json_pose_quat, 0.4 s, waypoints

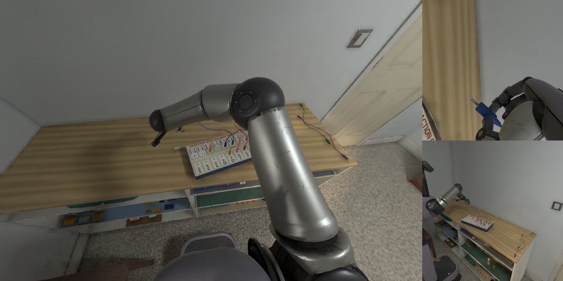R 566 60 215, 18 -47 -86, 94 35 0, 1, tips 14 29 89, 16 46 91, 5 37 53, -9 36 47. Base. Head -8 52. Camera 117 -7 674, 61 -9 -79, -14 -99 0
{"arm": {"position": [0.566, 0.060, 0.215], "rotation": [0.215, 0.552, 0.792, -0.148], "gripper": 0.001, "thumb": [0.014, 0.029, 0.089], "index": [0.016, 0.046, 0.091], "middle": [0.005, 0.037, 0.053], "ring": [-0.009, 0.036, 0.047]}, "base": [0.000, 0.000, 0.000], "head": [-0.140, 0.909]}

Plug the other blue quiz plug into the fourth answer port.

{"arm": {"position": [0.573, 0.056, 0.211], "rotation": [0.212, 0.552, 0.793, -0.149], "gripper": 0.000, "thumb": [0.017, 0.044, 0.081], "index": [0.019, 0.032, 0.081]}, "base": [-0.003, 0.001, -0.001]}
